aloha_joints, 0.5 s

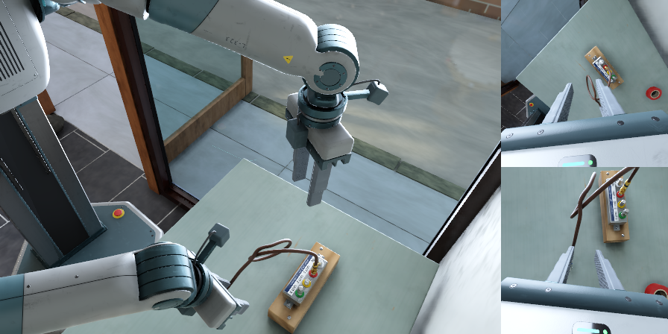R joints 76 12 -86 69 -92 64 -29, 711 73 871, 5 42 -91, 99 -12 0, 45. L joints 117 -22 134 74 55 68 27, 726 261 1040, 0 0 -100, 88 -47 0, 50. Torso joints 731. Camera 931 -133 1567, -44 51 -74, 75 66 1
[2.042, -0.389, 2.347, 1.298, 0.954, 1.185, 0.466, 0.39, 1.319, 0.214, -1.501, 1.208, -1.603, 1.109, -0.510, 0.35, 0.731]

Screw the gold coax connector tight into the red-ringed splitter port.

[2.040, -0.388, 2.346, 1.294, 0.953, 1.187, 0.469, 0.39, 1.397, 0.344, -1.487, 1.507, -1.608, 1.169, -0.319, 0.38, 0.731]
